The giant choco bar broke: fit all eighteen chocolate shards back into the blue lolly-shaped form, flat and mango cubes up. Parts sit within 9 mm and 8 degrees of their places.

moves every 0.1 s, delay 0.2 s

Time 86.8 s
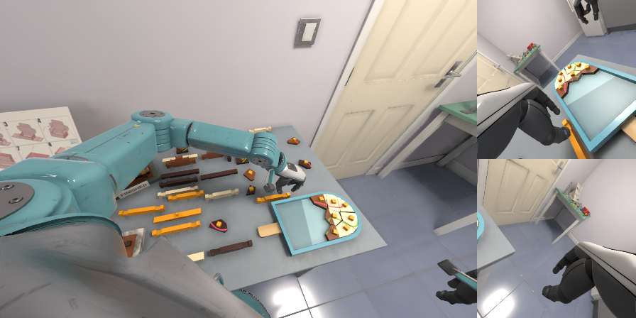C546 R618616260500600500591500542018t516524625i515570625m507544574e625540188 L535619329500600500403500477019t515476624i515430626m507456574e436562334 E532546

L456509520500487501500
L470510513500491501500
L483509507500495500500
L494505503500498500500
hold
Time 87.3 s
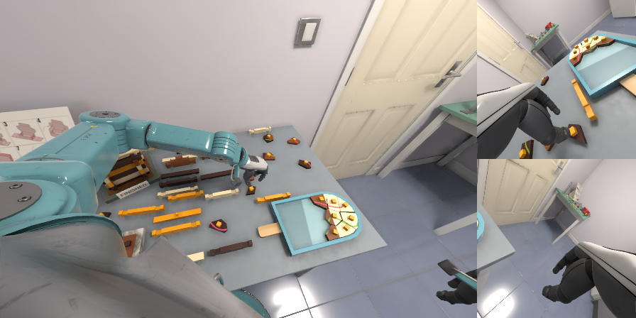C546 R618616260500600500591500542018t516524625i515570625m507544574e625540188 L513622339500600500411500455019t515476624i515430626m507456574e419560329 E532546

hold
L500500500
hold
L500505499500502500500t500495500i501508499
L500514498500505500500
L500519497500506500500t500495500
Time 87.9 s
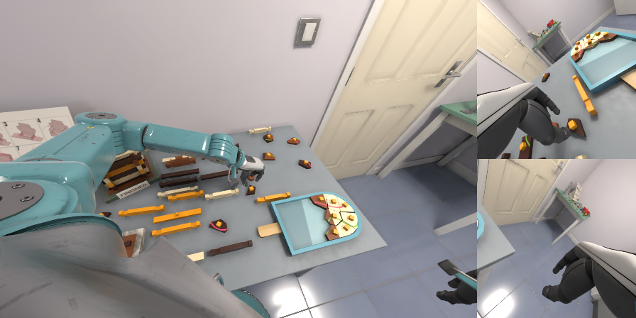C546 R618616260500600500591500542018t516524625i515570625m507544574e625540188 L512623340500600500411500455018t515476624i515430626m507456574e418560329 E532546

L500518498500505500500t500495500i500505500
L500514498t500496500
L500509499t500496500i500504500
Lt500495500i501505500
Lt500495500
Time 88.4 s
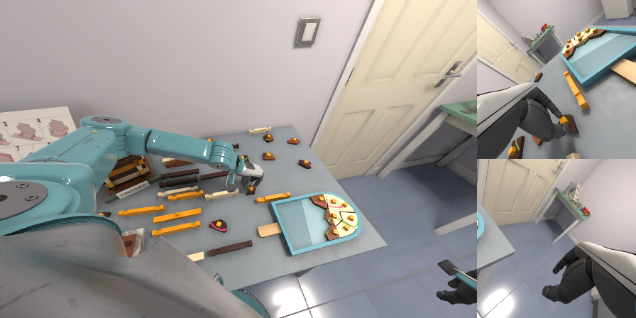C546 R618616260500600500591500542018t516524625i515570625m507544574e625540188 L512631338500600500408500462006t515469624i516440625m507456574e419564329 E532546

L500501501t500498499i500502499
Lt500497498i500503498m500500498
L500499500m500500497
L500495500t500494499i501505499
L500490500m500500497
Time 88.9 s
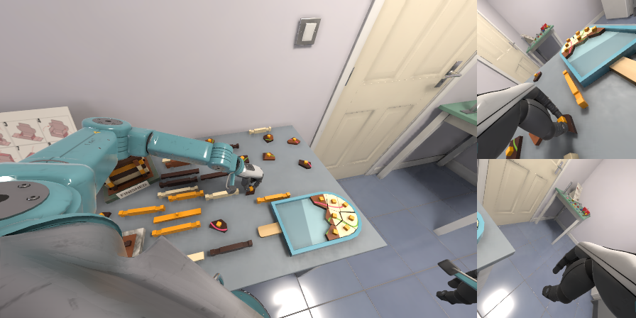C546 R618616260500600500591500542018t516524625i515570625m507544574e625540188 L512632339500600500408500461003t515467624i516441625m507456573e419564329 E532546

L500486500
L501481499
L503474497500498500500
L512473489500492501500e511493507
L524476478499484501500m500500499
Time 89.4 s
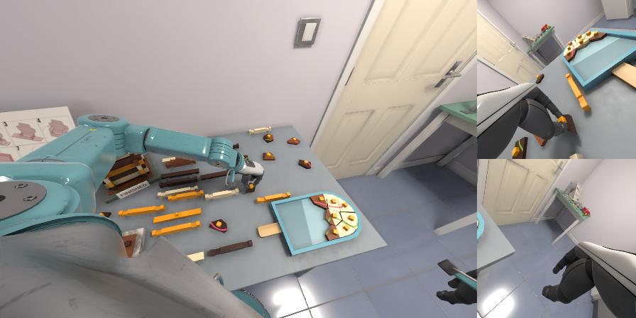C546 R618616260500600500591500542018t516524625i515570625m507544574e625540188 L512625338500600500408500461003t515466625i516441626m507456570e418560329 E532546

L535484470500477500500
L540493466500473500500
L539501466500473500500
L534508470500476500500
L526512477501482500500e549519490
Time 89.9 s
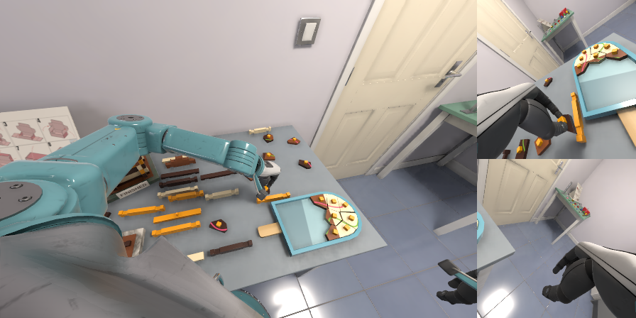C546 R618616260500600500591500542018t516524625i515570625m507544574e625540188 L528616325500600499427499431003t515466625i516441626m507456569e444568333 E532546

L515513486501489500500e529512492
L506510494500495500500
L502505498
L500501499500500500500
L500500500
